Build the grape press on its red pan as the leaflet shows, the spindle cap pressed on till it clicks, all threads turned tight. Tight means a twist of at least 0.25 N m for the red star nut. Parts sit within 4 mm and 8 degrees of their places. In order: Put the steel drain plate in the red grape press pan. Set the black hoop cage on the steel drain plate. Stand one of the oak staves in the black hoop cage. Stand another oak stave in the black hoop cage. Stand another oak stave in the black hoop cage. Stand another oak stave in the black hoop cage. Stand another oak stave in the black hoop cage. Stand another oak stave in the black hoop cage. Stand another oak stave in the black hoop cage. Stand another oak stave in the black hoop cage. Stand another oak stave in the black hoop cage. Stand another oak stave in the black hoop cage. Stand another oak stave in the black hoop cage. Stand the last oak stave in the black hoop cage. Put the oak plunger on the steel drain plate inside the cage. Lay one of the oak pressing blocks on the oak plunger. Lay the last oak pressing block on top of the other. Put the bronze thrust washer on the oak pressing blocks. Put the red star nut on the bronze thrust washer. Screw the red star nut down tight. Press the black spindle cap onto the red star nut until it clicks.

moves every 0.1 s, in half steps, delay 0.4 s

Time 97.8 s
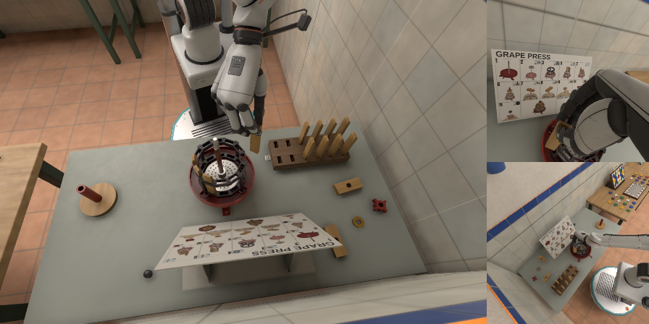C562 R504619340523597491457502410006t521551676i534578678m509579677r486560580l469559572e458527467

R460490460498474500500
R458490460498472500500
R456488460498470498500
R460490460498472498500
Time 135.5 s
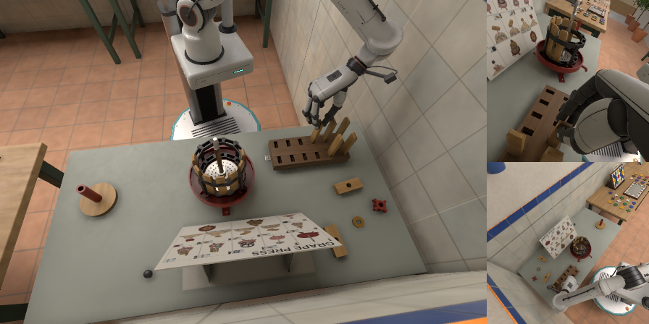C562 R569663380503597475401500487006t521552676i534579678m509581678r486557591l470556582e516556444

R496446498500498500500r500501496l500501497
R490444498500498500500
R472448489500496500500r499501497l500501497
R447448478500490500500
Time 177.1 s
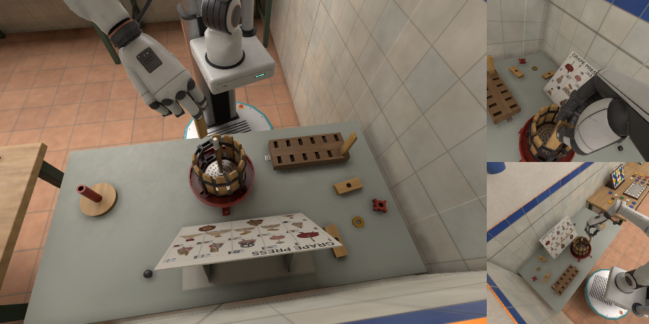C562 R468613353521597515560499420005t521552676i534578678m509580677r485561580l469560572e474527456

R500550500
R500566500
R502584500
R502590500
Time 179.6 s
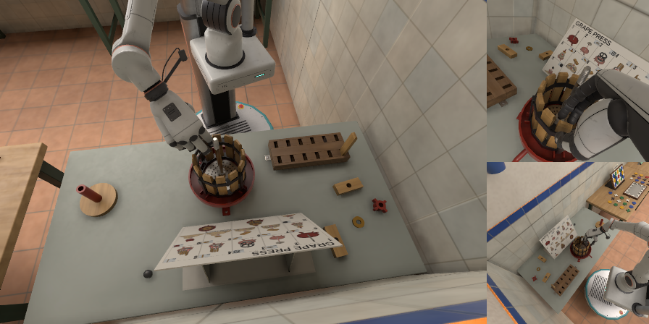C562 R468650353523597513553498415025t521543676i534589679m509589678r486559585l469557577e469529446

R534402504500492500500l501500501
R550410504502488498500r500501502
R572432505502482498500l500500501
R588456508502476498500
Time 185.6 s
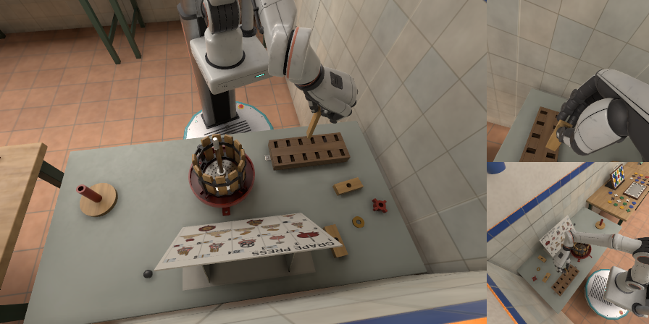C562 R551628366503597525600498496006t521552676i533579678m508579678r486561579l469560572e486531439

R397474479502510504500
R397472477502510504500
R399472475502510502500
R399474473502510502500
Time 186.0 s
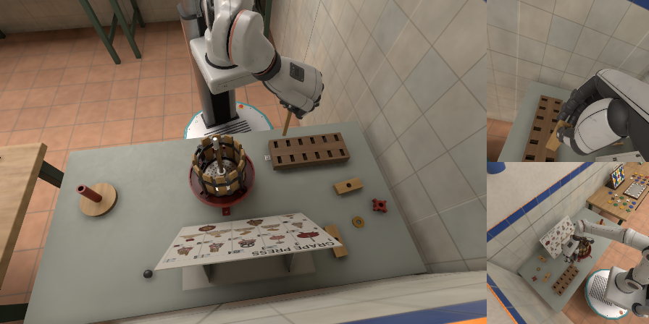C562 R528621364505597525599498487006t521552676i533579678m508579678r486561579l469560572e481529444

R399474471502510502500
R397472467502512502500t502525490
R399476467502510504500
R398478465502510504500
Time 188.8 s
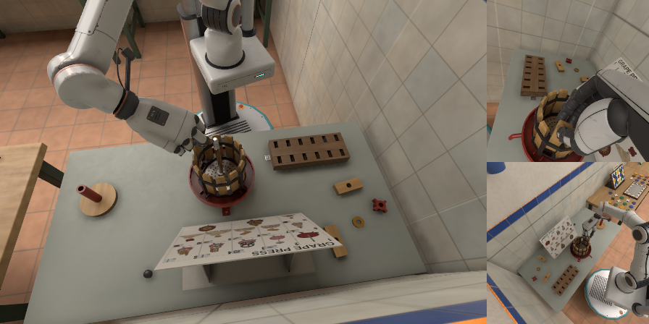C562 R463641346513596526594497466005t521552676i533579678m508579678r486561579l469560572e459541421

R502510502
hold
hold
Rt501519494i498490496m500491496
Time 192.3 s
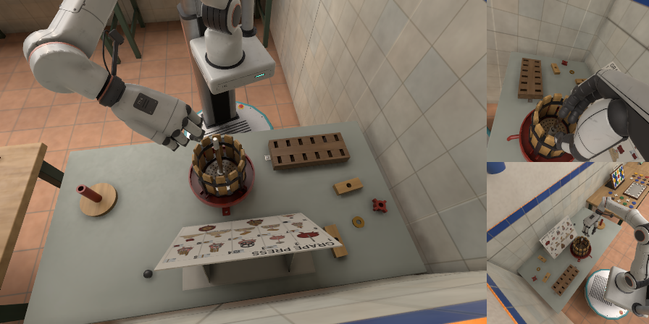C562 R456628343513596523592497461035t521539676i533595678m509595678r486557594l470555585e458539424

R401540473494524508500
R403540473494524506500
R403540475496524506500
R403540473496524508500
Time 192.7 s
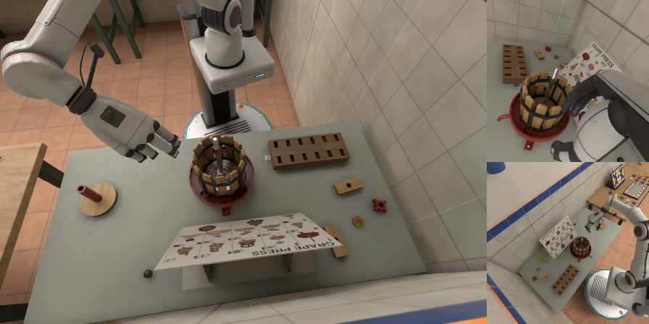C562 R436636338515597518584497446063t521525676i533609678m509609678r486557594l470555585e448545420

R403540473494524508500
R403540473494524508500
R403540473496524508500
R403540473496524510500
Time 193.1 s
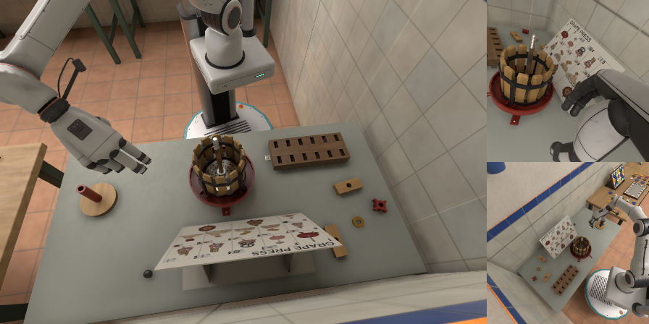C562 R415645332515598513573498432064t521524676i533609678m509609678r486557594l470555585e438553417

R403540473496524510500
R405538472496524508500
R409538474496524508500
R423532478496520508500
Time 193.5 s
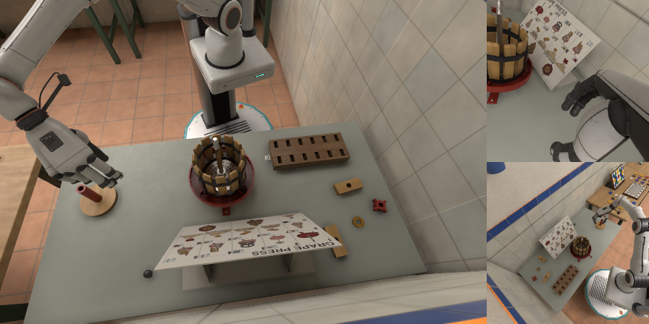C562 R393653326513599509560500420064t521524676i533609678m509609678r486557594l470555585e429563414

R445522483496514506500
R468512491496508506500
hold
hold
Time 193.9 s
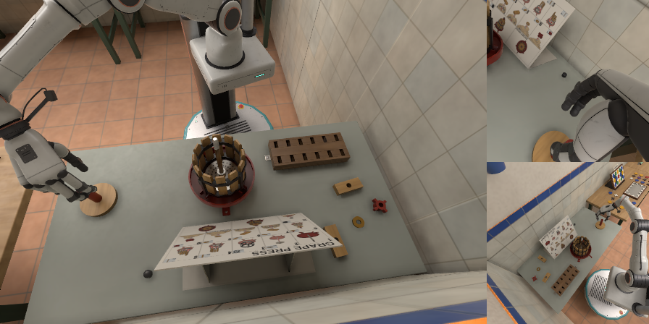C562 R373661320510599506545501411064t521524676i533609678m509609678r486557594l470555585e420576412

hold
hold
R502502500
R502514500t500505500i500495500m500494500
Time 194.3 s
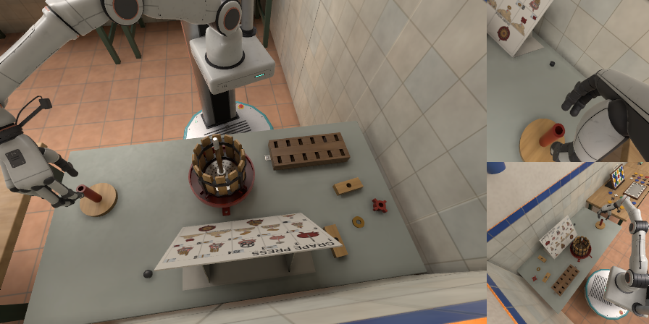C562 R367663319508600504540500409064t521524676i533609678m509609678r486557594l470555585e419578411

R500538500t500511500i500489500m500489500
R500552500t500511500i500489500m500488500
R500544500t500510500i500489500m500488500
R502526500500500500500t500508500i500489500m500488500
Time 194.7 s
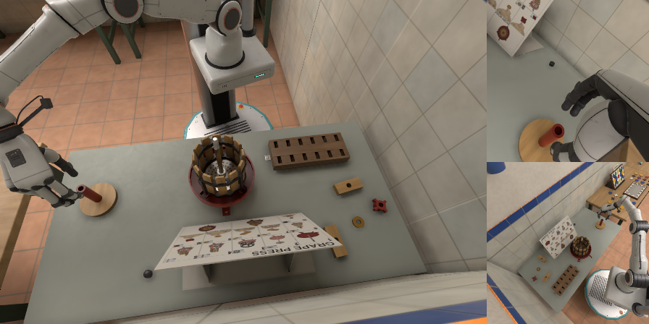C562 R367664318508600503541500409063t521524676i533609678m509609678r486557594l470555585e419578411

R502512502t500508500i500489500m500488500
Rt500509500i500489500m500495500
Rt500509500i500495500m500495500
Rt500503499i500498499m500496498r500501499
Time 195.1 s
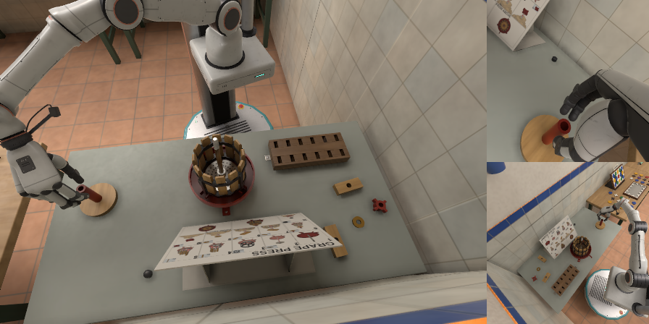C562 R367673318508600504541500409035t522537676i533595678m509593678r486557594l470555585e418582410

Rt501513495i499494497m500491496r500501497l500501497
Rt502522492i498489496m499487494r500500496l501500496
Rt503525492i498488496r499500496l501501496
Rt503526492i498487496m499486494r499500496l501501496
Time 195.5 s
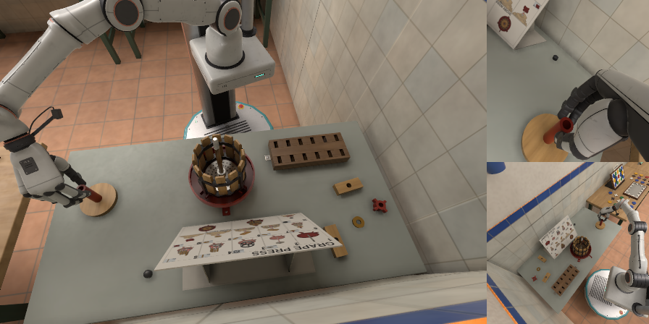C562 R367673318508600504541500409021t521543677i534586679m509586679r486557594l470555585e418582410

Rt503529490i497486495m500485493r500500496l501501496
Rr500501496l500501497
Rr500501496l500501497
Rt502528490r500501496l500501497
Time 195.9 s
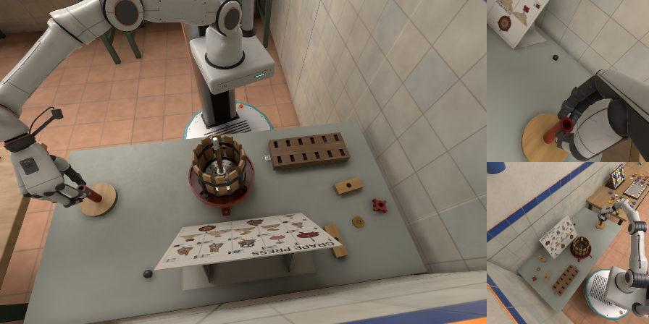C562 R367674318508600504541500409018t522545676i534585677m508584678r486557589l470556580e418582410

hold
Rr499501497l500501497
hold
Rr499502498l500501498
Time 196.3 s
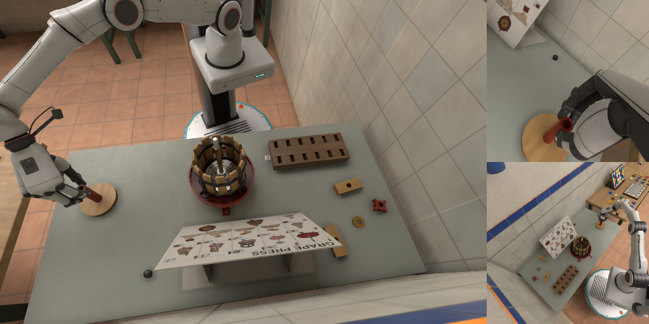C562 R367674318508600503541500409018t522545676i534584677m509584678r486558584l470558576e418582410

hold
hold
R502474500r500502499
R508448502
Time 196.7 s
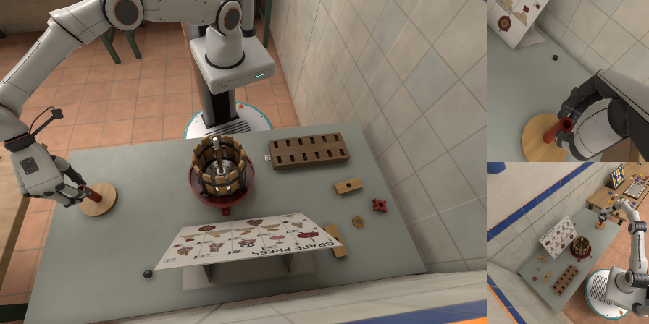C562 R367674318508600503541500409018t522545676i534585677m509584678r485560580l469559572e418582410

R526422505500496500500
R546414508500494500500
R562414511500492500500
R573418515502490498500
R581428516502490498500
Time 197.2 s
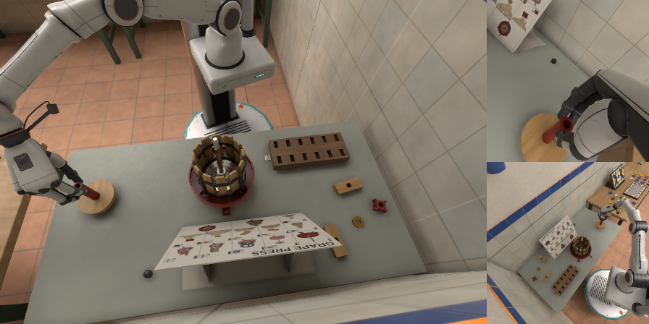C562 R368667319508600503541500409018t522545676i534585678m509584678r486561579l469559572e419579411

R587432516502490498500
R589438518502488498500
R591442516502488498500
R591440516502488498500
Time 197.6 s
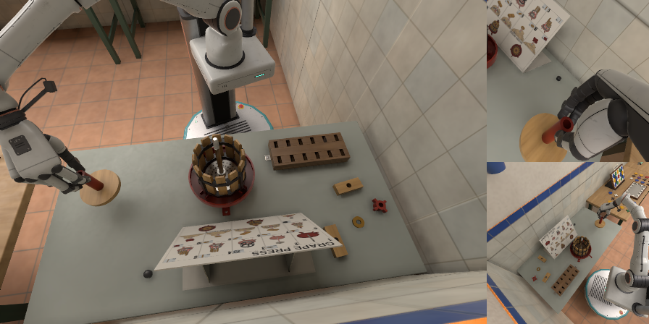C562 R384647321507600504547500412018t522545676i534585678m509584678r486561579l469559572e430559416

R591440518500488498500
R591440518500488498500
R589442516502490498500
R591442516502488498500
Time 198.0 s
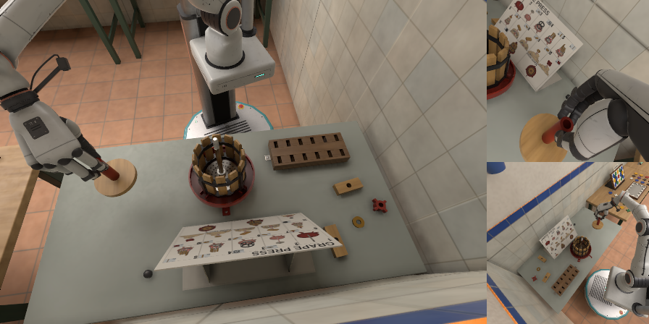C562 R403635325506600505554500416018t522545676i534585678m509584678r486561579l469559572e442547422

R593440518502488498500
R591440518502488498500
R589442516502488498500
R591442516500488496500
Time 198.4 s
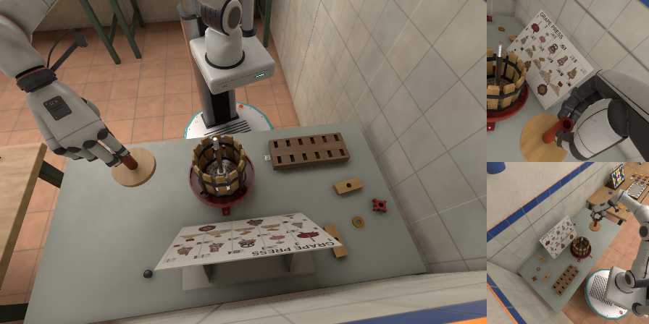C562 R422622328506600505561500421018t522545676i534585678m509584678r486561579l469559572e453538430

R591442516500488498500
R591442518502490498500
R593442518502490498500
R591444516500488498500
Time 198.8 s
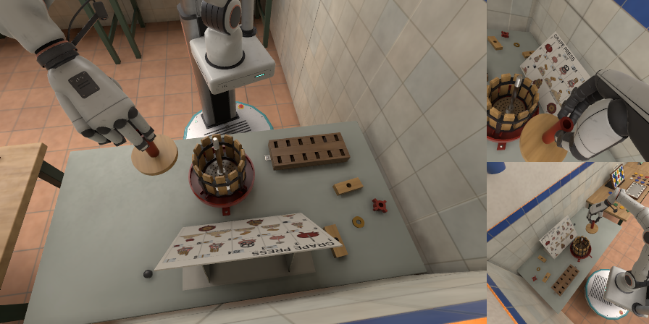C562 R442610332505600505568500427018t522545676i534585677m509584678r486561579l469559572e463533437

R593450516500488498500
R589466516502488498500
R581484516502490498500t501528490m499485493
R557508513500492498500
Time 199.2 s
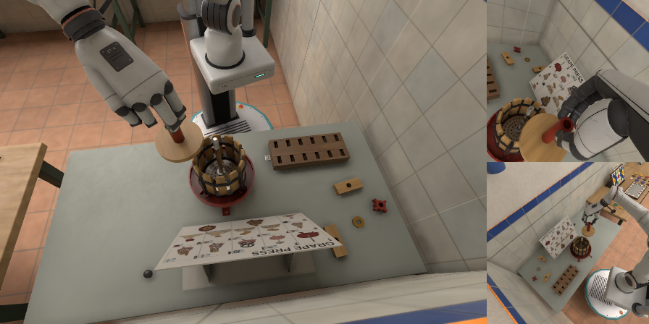C562 R462598335505600506574501432018t522545676i534585678m509584678r486561579l469559572e470529444

R532524507
R512522503
hold
R498500500500500498500
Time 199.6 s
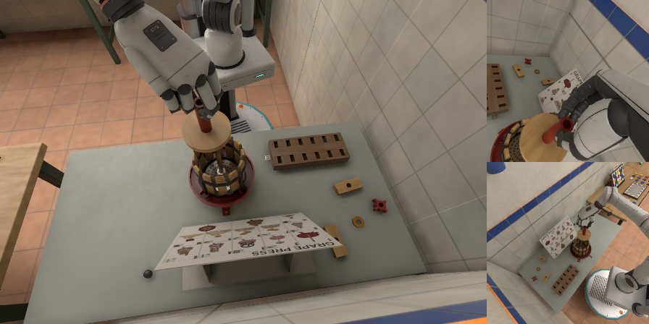C562 R478594338504600507579501438018t522545676i534585677m509584678r486561579l469559572e474528449

hold
hold
R498510504498500500500
R498522504494500500500
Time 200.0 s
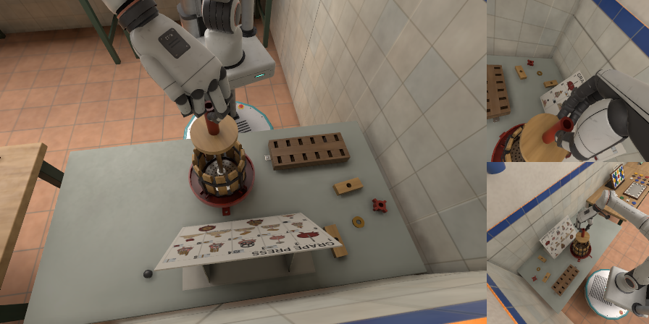C562 R480597338505600507579500439018t522545676i534585678m508584678r486561579l469559572e475528449

R498524502
R500520502
R500518502
R500516502
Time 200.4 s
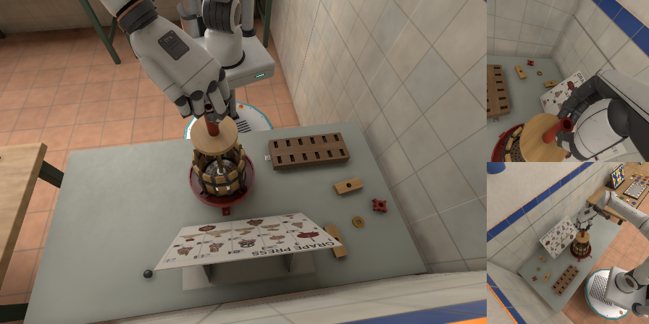C562 R480600338505600505579499439018t522545676i534585678m508584678r486561579l469559572e475528450

R500510500
hold
hold
hold
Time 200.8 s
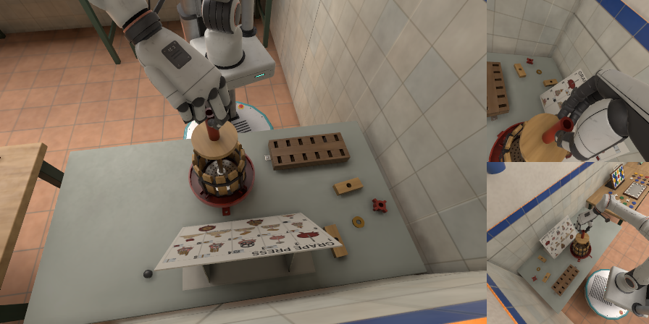C562 R480604338505600504579499439018t522545676i534585678m508584678r486561579l469559572e475528450

R500520502
R500540500
R500542500t500527490
R500534500
R500540502
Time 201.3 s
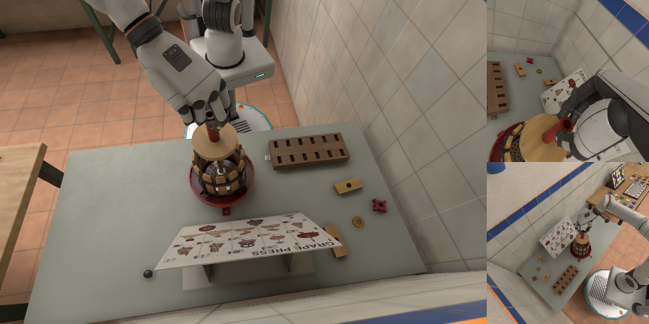C562 R480605338505600504579498439018t522545676i534585678m508584678r486561579l469559572e475528450

R500554502
R500570502
R500582500
R500588500
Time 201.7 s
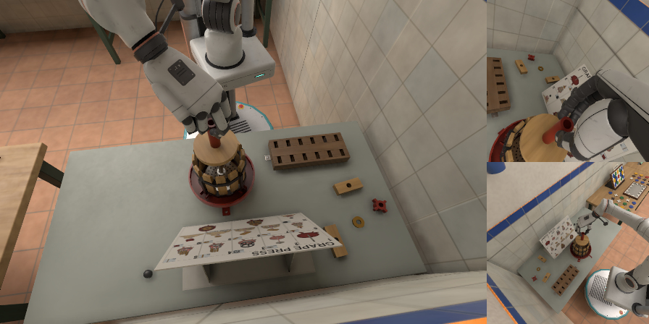C562 R480614338505600505579499439018t521545676i534585677m508584678r486561579l469559572e474528447

R500586502
R500584502
R500578502
R500560502
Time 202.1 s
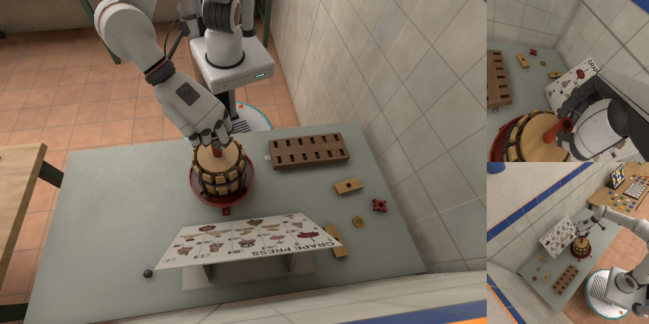C562 R480630338506600505579499439018t521545676i534585677m508584678r486561579l469559572e473530442

R500540502
R500518502
hold
R500498500
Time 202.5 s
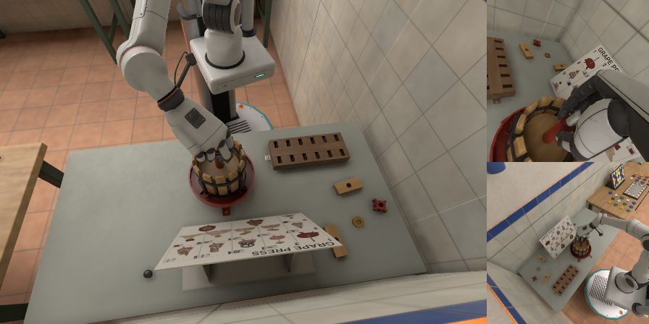C562 R480648338506600505579499439018t521545676i534585677m508584678r486561579l469559572e471532435

hold
hold
hold
R500502502t501514496i499493498m500492497
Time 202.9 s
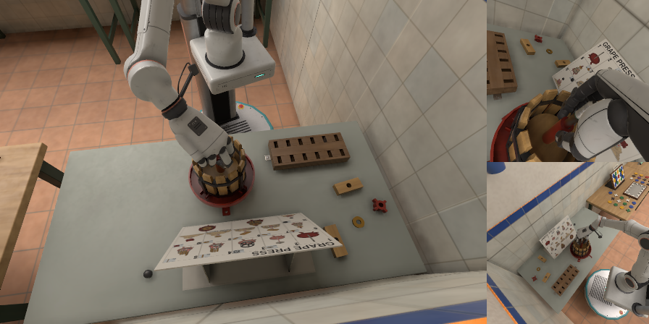C562 R480652338505600504579498439018t521545676i534585677m508584678r486561579l469559572e470532434

Rt501500500i500499500m500499500
Rt500499500i500501500m500501500
Rt500499500i500502500m500502500
Rt499499500i499502500m500502500
Rt499498500i499502500m500503500
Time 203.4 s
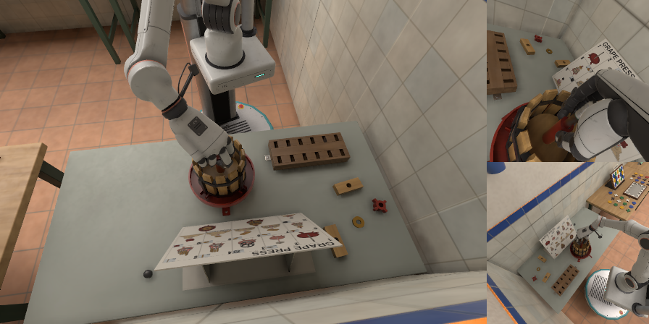C562 R480652338505600504579498439019t522544676i534585678m508584678r486561579l469559572e470532434

R500502500t500493500i500509500m500511500r500498505l501498505
Ri500510500m500509500l500498505
R500504500t500497500i500506500r500497509l501498508
R498504500i500501500r500499506l501499506
Rr500500505l500500504
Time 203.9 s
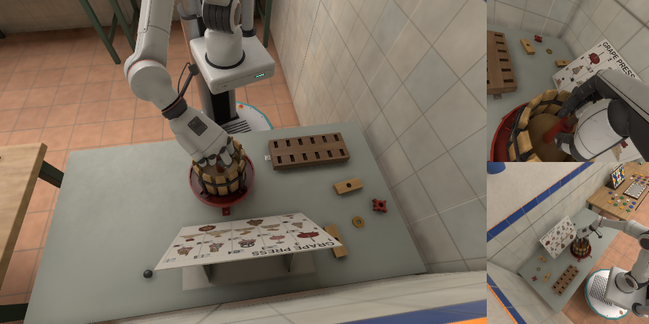C562 R480652338505600504579498439029t521540676i533590678m508590678r486560581l469559573e470532434

Rr500500503l500500502
Rr500500503l501500502
hold
R500488502t500494501i500506500m501507500r500499502l501499502
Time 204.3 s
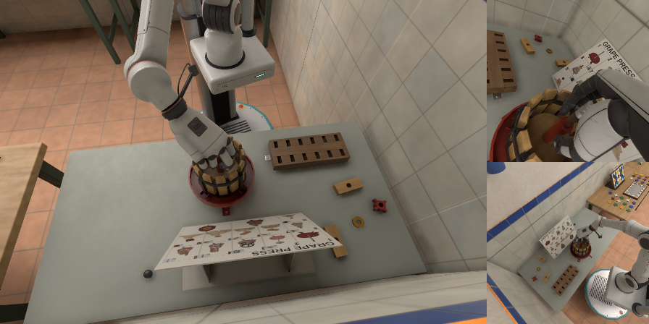C562 R479652338505600504579498439038t521536676i534596678m508596678r486558590l469556582e470533434

R500464502t500488501i500512500m501512500
R506440502500502500500t500484500i500516500m500516500
R516430507
R535442516500504500500
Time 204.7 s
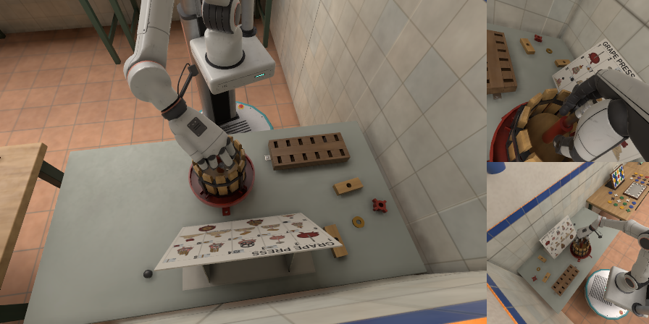C562 R480651338506600504579498439041t521535676i534598678m509598678r486558593l470556584e470532434

R563466527500510500500
R584494536500512502500
R594516540500512502500
R596528541500514500500
